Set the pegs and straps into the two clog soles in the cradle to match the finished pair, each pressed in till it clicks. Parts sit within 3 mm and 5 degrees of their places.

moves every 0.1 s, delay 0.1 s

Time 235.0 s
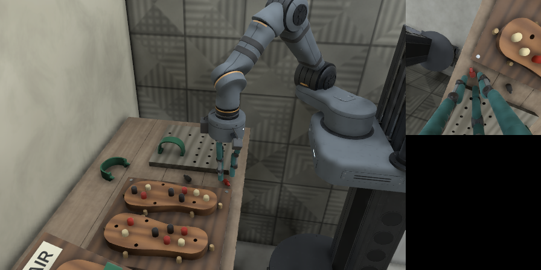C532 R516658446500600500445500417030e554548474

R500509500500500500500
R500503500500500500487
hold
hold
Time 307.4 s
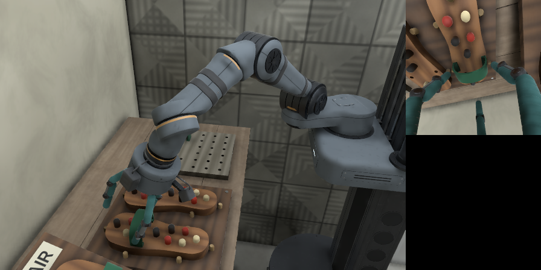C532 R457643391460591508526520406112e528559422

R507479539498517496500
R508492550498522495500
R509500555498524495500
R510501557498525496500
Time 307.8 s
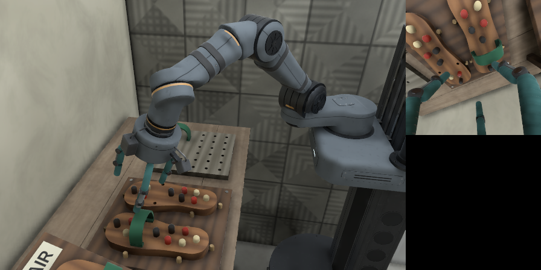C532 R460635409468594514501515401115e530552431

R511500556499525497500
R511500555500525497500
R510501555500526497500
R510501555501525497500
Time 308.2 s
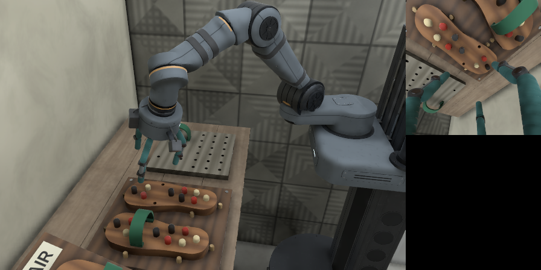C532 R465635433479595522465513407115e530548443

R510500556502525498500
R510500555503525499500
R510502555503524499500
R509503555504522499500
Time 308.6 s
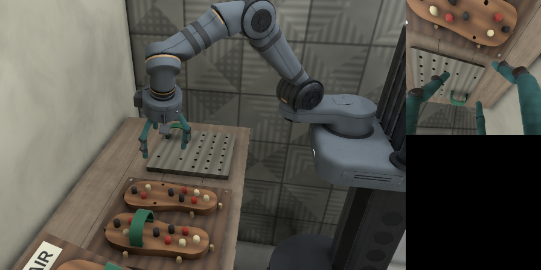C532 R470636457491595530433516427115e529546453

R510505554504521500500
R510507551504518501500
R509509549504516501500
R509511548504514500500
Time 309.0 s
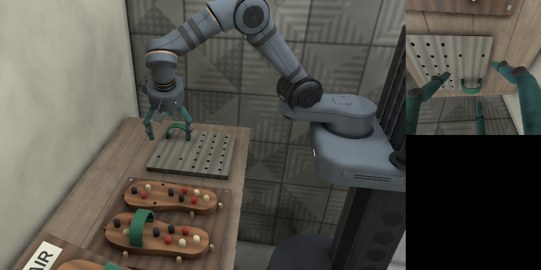C532 R474638480500593536415519451115e527546463

R508513545504512500500
R507514541503510501500
R506511531502507501500
R505508522502505501500
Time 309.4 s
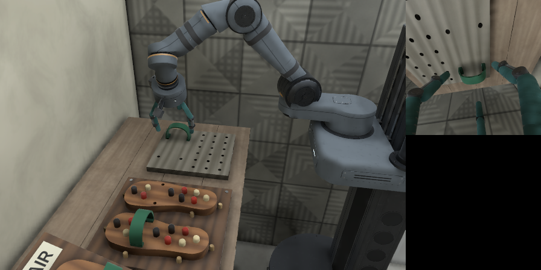C532 R478644499507592539407520468115e525548472

R502504510
R500501503
hold
hold
hold
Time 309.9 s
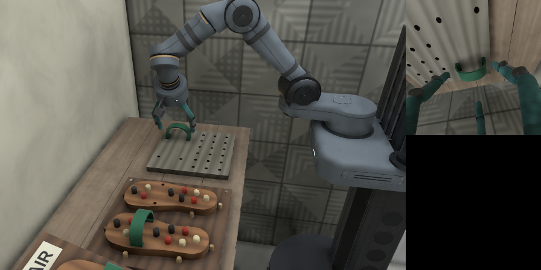C532 R479645503507591540406520471115e524548475

R501510504e497505506
R501520509
R501521511
R501516507
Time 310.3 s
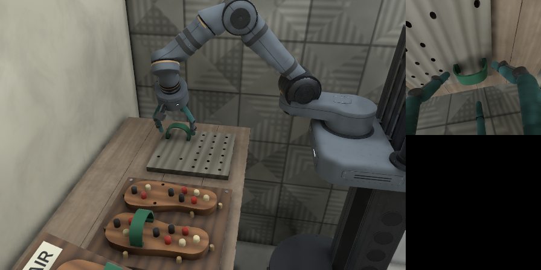C532 R479651506507591541406520471115e523550477

R502509503
R501503501500500500475
hold
hold
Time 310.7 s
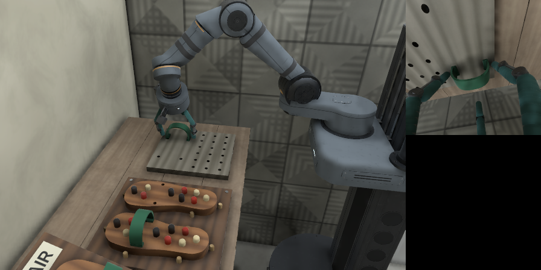C532 R479654507507591540406520471113e521552478

hold
hold
hold
hold
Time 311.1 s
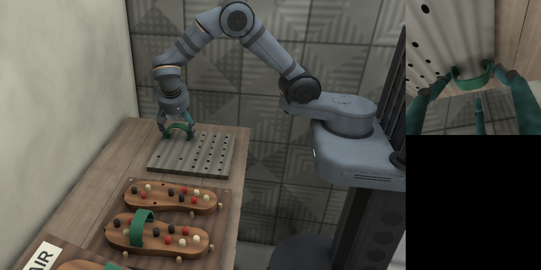C532 R479654507507591540406520471100e521552478

hold
R500499500
R500495500
R500491500
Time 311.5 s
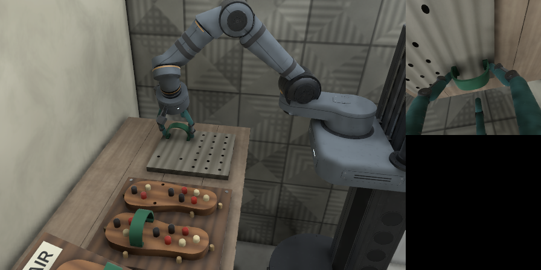C532 R479654507507591540407520471099e521552478

R500488500
R499486499500499500500
R499479494499496500500
R498473486498492499500
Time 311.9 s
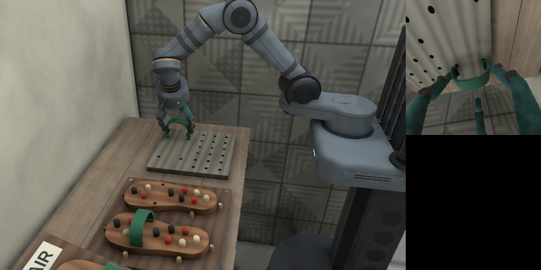C532 R479648507507591540407520470099e524550478

R495478469496483498500
R492488455494474498500
R490495449494469498500
R490498448495468499500
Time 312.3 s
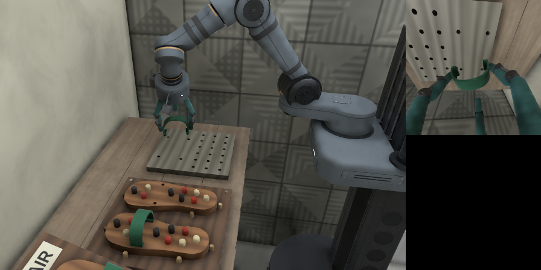C532 R476640492497594535421519442099e530544474

R491500448496468500500
R490500447496468501500
R490500447497468502500
R490500448499469502500
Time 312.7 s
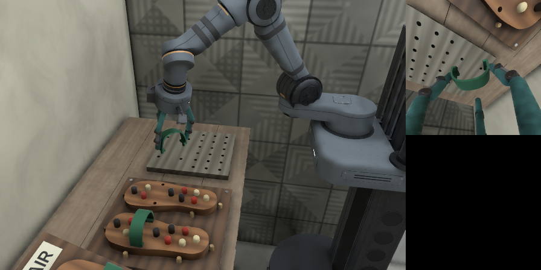C532 R472640472484595526453516413099e534542466

R491501449500470503500
R491502449501471504500
R491503451501475504500
R491504453502478504500
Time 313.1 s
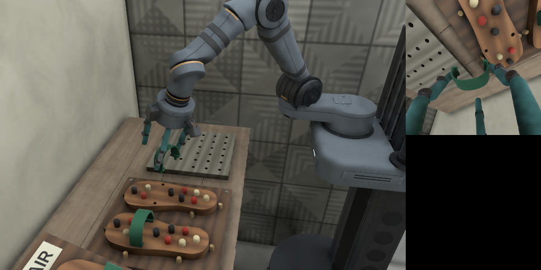C532 R468640447469594515500516401099e537542459

R491505456502482504500
R492506460502485503500
R494504469501489502500
R496503479501494502500
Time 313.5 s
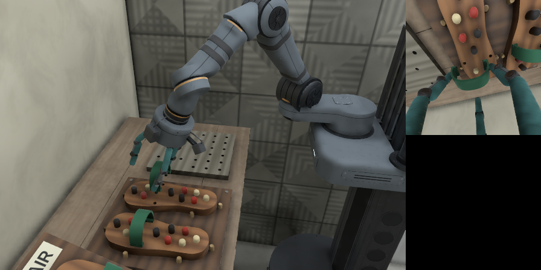C532 R464643428461592509525520405099e535544449

R498502490500497501500
R499501497
hold
hold
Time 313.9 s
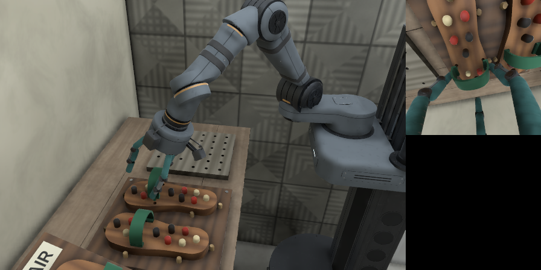C532 R463643424460591508528521406099e534545446

hold
hold
R500503501499499501500
R500506501
R500506501499499500500
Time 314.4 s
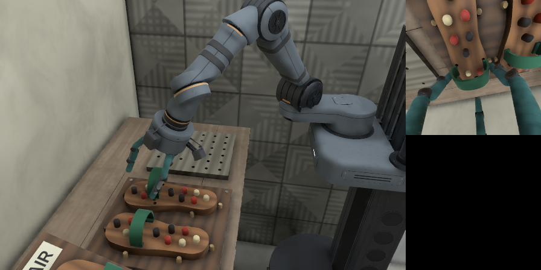C532 R463644424460591507529520406099e534545447

R500505500
R500506500
R500506500
R500504500
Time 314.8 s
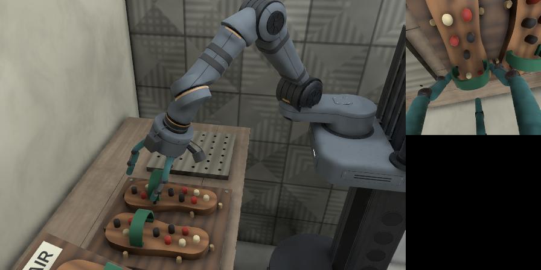C532 R463646425460591506529519406099e534546447

hold
hold
hold
hold
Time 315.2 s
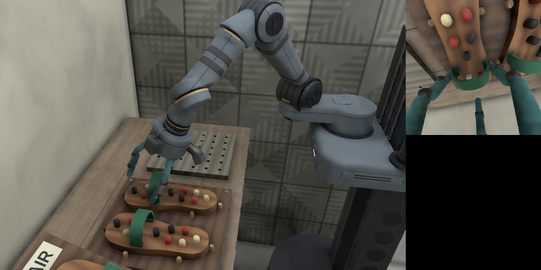C532 R463648425460591506529519406099e533547447

hold
R500503500
R500506500
R500508500
R500508500
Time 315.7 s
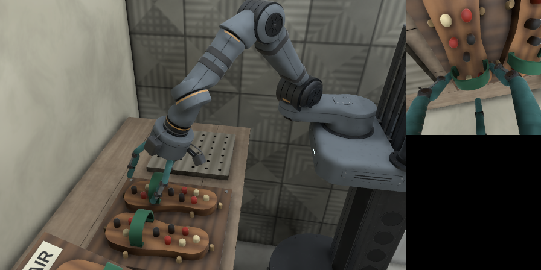C532 R463649425460591506529519406099e533547446

R500512500
R500517500
hold
R500516501499500500500
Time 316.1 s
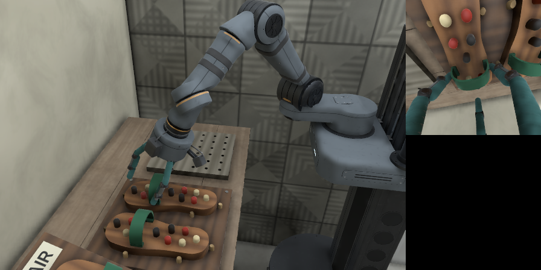C532 R463649424459591507530520407099e532548445

hold
hold
R500508501
R500501500500500500500
R501499501
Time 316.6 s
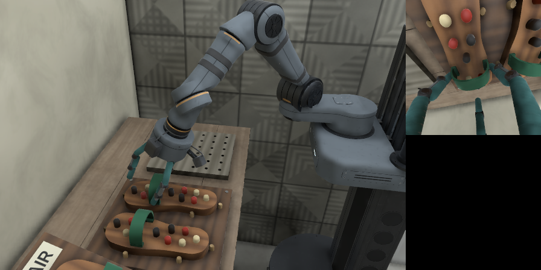C532 R463649424459591507530520407099e532548446

hold
R501499501
R500499500500500500514
hold
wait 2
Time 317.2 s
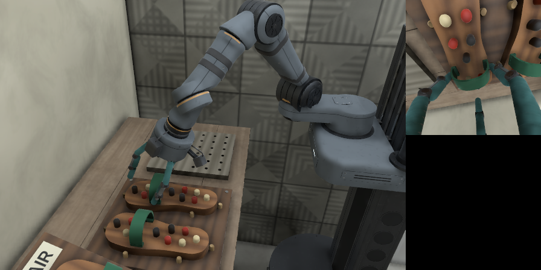C532 R463649425459591507529520407099e533547446

hold
hold
hold
hold
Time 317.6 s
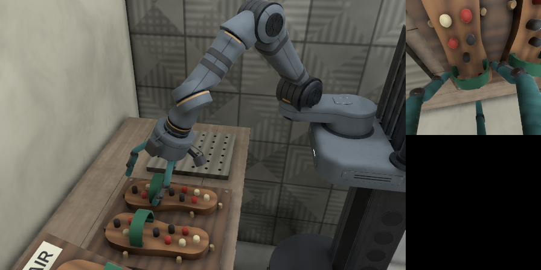C532 R463649425459591507529520407113e533547446

R500499500
R500491500
R500480500
R500468501500500497500
R499461501499500493500
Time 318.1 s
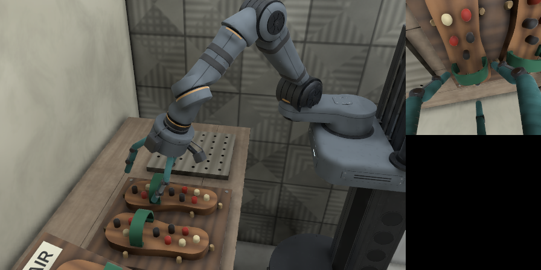C532 R463645425459591507529520407113e534545447

R498461501498500487500
R498465500498500482500
R498474499498500483500
R499482498498500488500
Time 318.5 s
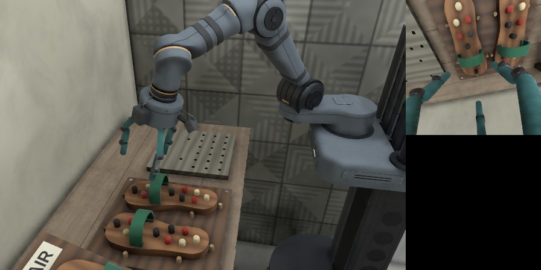C532 R463628426476597504532512406113e532545448

R500491499499500493500
hold
hold
hold
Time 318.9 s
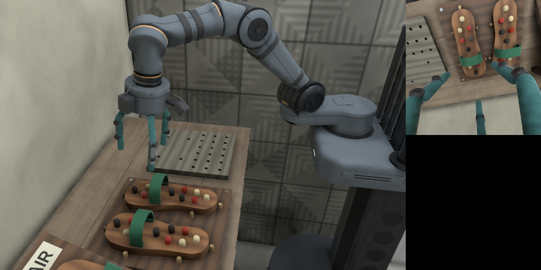C532 R462623425487599502534506406113e526549446

R500500501
hold
hold
R500500501
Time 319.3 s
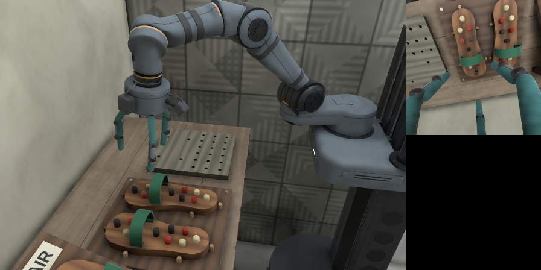C532 R462623425487599502533507406113e526549446

hold
hold
hold
hold
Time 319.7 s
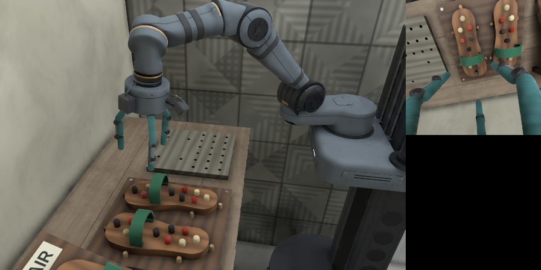C532 R462623425487599502533507406113e526549447

hold
hold
hold
hold
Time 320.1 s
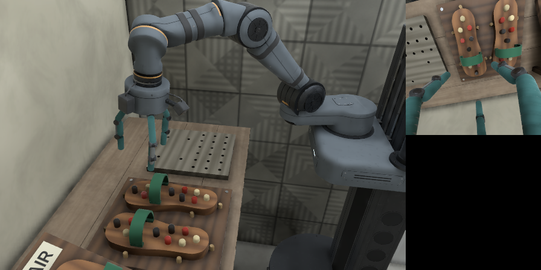C532 R462623425487599502533507406113e526549447

hold
hold
hold
hold
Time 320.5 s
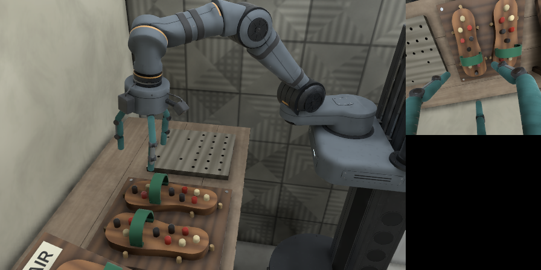C532 R462623425487599502533507406113e526549447

done
